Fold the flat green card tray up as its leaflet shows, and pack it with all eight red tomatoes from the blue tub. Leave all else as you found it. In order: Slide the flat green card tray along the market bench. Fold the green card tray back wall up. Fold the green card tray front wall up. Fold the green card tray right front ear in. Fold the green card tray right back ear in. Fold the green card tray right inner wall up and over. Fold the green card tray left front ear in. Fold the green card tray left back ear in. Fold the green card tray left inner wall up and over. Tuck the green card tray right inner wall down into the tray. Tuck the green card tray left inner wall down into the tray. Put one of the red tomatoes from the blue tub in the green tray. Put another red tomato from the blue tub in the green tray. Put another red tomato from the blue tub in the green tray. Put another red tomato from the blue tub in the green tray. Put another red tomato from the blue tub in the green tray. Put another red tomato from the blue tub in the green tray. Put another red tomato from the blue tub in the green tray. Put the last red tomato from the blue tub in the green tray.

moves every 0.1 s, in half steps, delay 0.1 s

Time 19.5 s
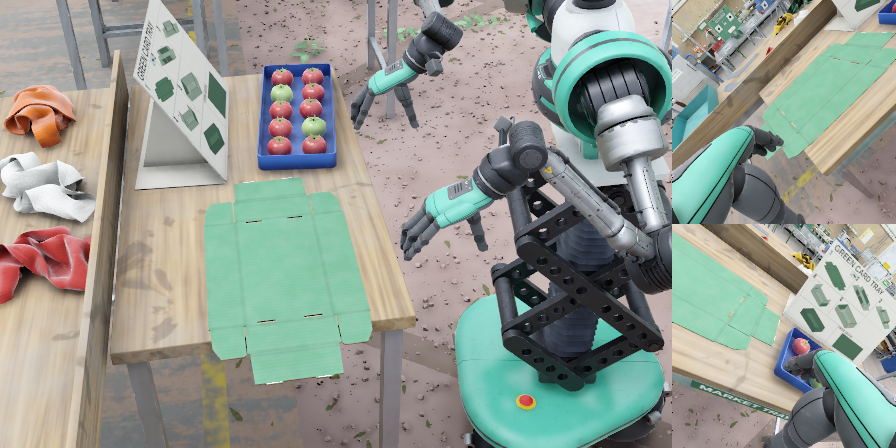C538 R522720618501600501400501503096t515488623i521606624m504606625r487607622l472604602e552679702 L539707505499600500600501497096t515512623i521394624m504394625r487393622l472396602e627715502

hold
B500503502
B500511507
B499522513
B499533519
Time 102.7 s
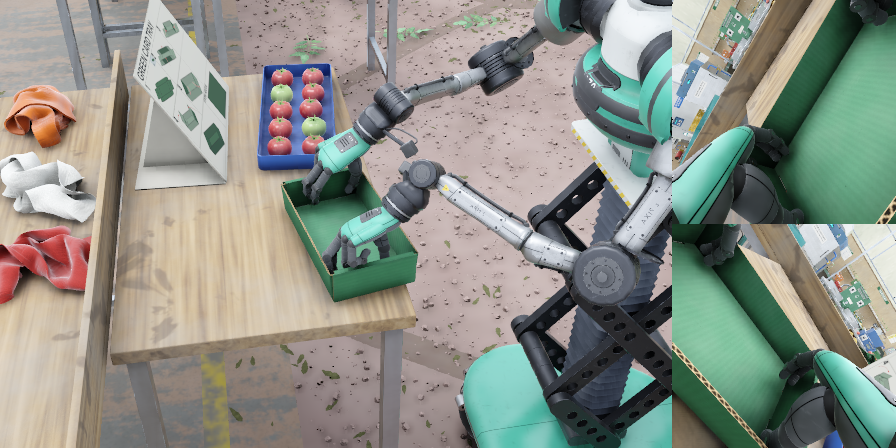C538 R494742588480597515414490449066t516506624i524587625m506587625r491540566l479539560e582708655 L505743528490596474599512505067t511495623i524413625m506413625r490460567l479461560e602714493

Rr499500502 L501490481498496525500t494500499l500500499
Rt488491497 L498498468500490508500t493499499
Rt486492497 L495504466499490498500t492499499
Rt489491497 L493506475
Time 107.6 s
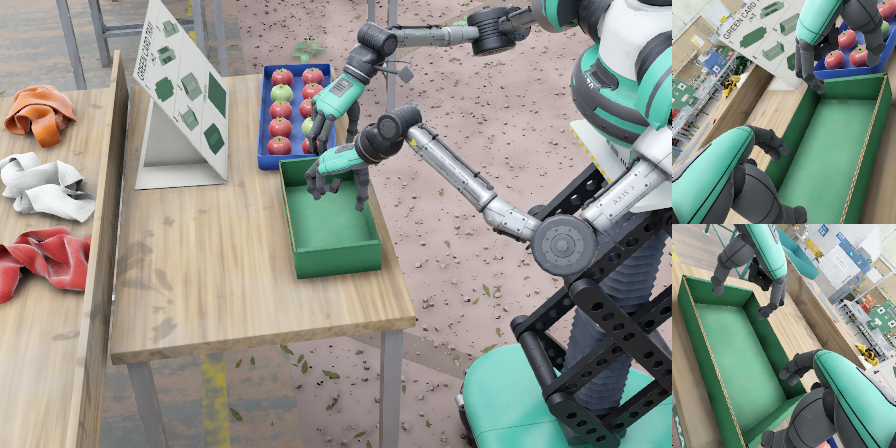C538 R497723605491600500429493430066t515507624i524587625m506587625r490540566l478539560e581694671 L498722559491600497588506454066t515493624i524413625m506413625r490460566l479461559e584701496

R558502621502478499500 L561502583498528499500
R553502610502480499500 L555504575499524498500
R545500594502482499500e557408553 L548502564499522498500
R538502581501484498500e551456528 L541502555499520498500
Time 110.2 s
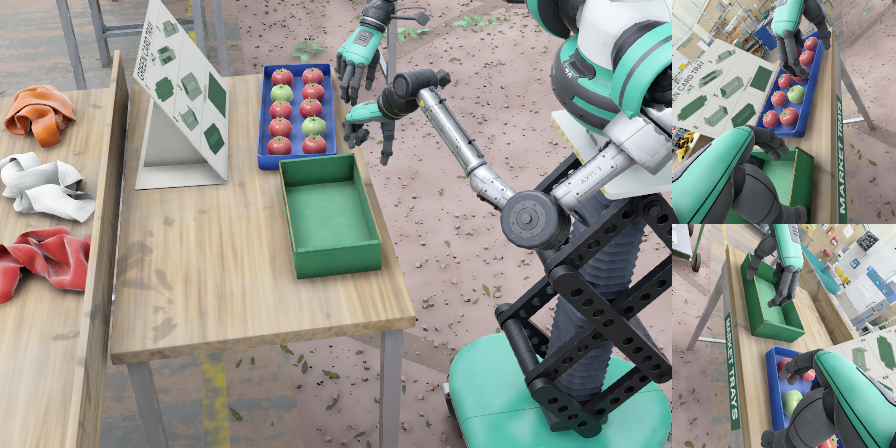C538 R507723659491600499449494414066t515507624i524587625m506587625r490540566l478539560e601679704 L509723600491600498569505428066t515493624i524413625m506413625r490460566l479461559e574704518

B531444500
B529447500
B526452500
B523459500
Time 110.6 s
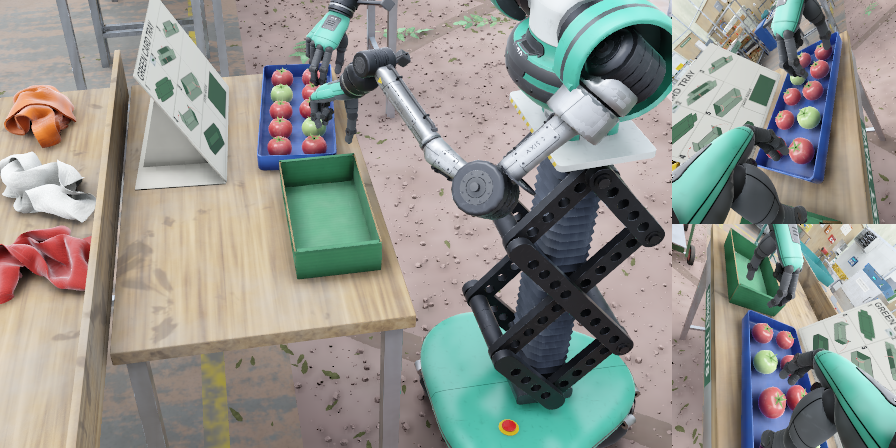C538 R490724680491600499449494414066t515507624i524587625m506587625r490540566l478539560e585679725 L492723622492600498569504428066t515493624i524413625m506413625r490460566l479461559e558704539

B517469500
B510481500
hold
hold
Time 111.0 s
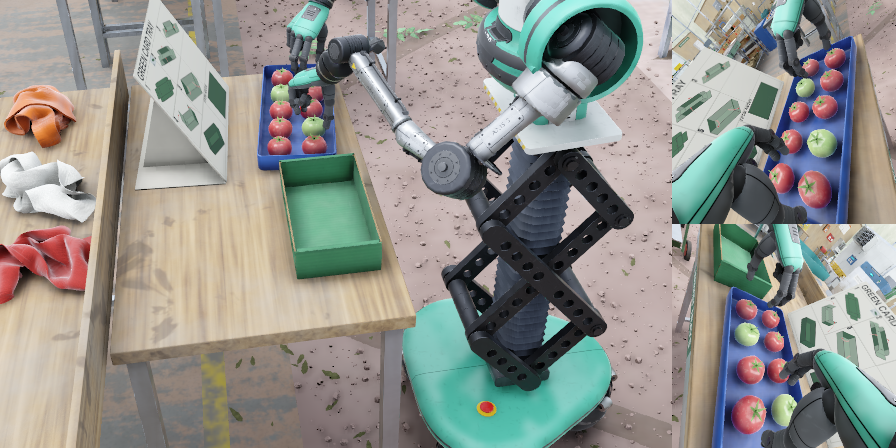C538 R480724693492600498449494414066t515507624i524587625m506587625r490540566l478539560e575679738 L482723634492600498569504428065t515493624i524413625m506413625r490460566l479461559e548704551

hold
hold
hold
hold
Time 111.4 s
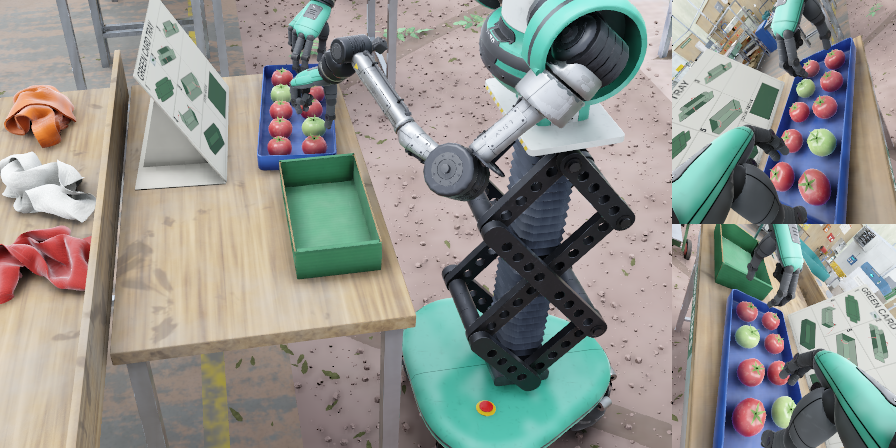C538 R482723692491600499450495414066t515507624i524587625m506587625r490540566l478539560e575679737 L484723633491600498569505428065t515493624i524413625m506413625r490460566l479461559e549704551

hold
hold
hold
hold
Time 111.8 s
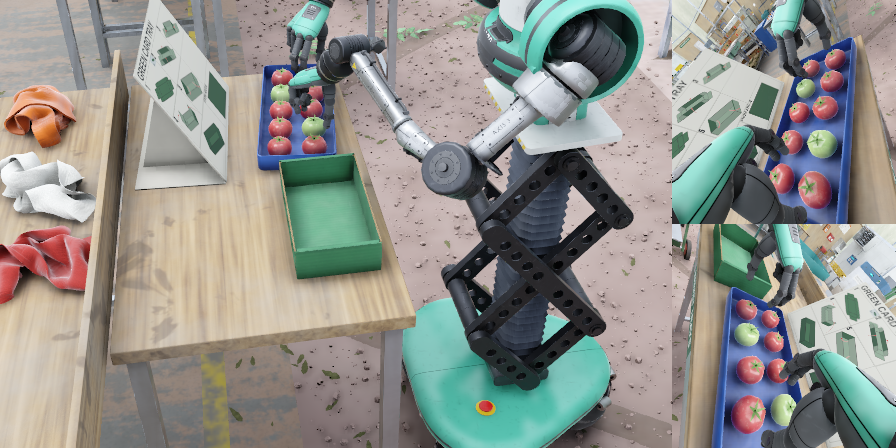C538 R481723693491600499449494414066t515507624i524587625m506587625r490540566l478539560e575679738 L483723634491600498569505428065t515493624i524413625m506413625r490460566l479461559e548704551

R502528501498508507500 L496528499
R506558500495516512500 L492556500
R508572500495514512500 L494570500
R504568501498510509500 L496566499
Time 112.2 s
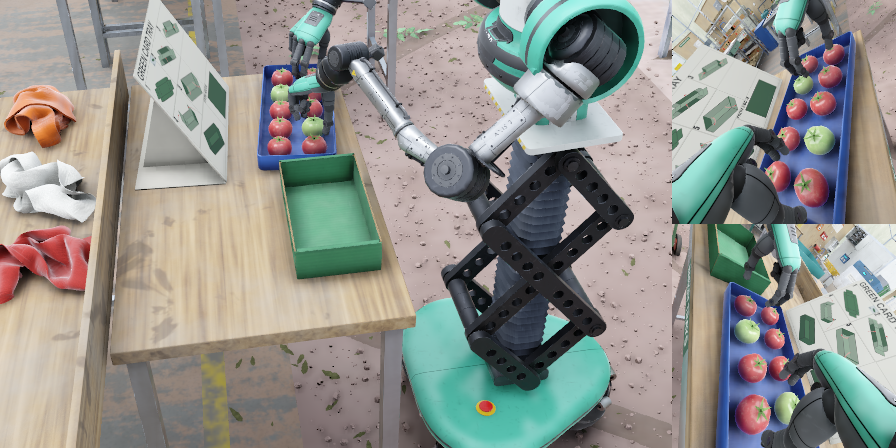C538 R482729692487599498445491417066t515507624i524587625m506587625r490540566l478539560e579684736 L482729633492600498569504428065t515493624i524413625m506413625r490460566l479461559e550705551

R502560499 L498560499502500499500
R500550500 L498550499
R500528500 L500528500
R500510500
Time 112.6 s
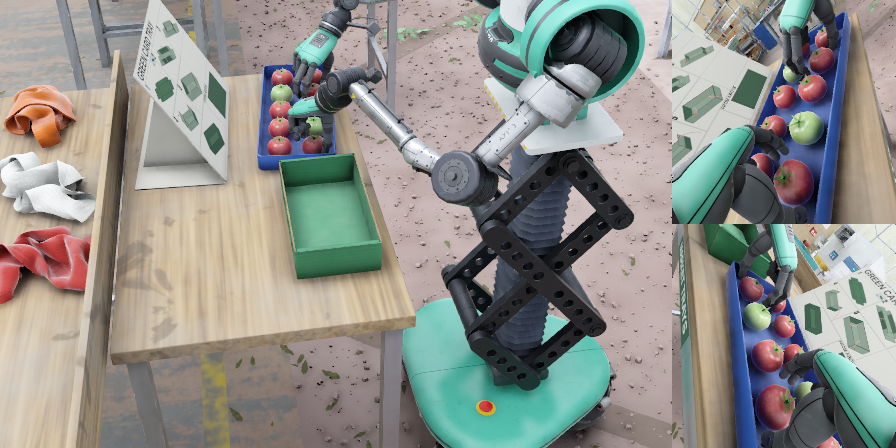C538 R482742692483599497442488419066t515507624i524587625m506587625r490540566l478539560e583689733 L482741633492600499569505428065t515493624i524413625m506413625r490460566l479461559e553708551

L502500499
hold
hold
hold
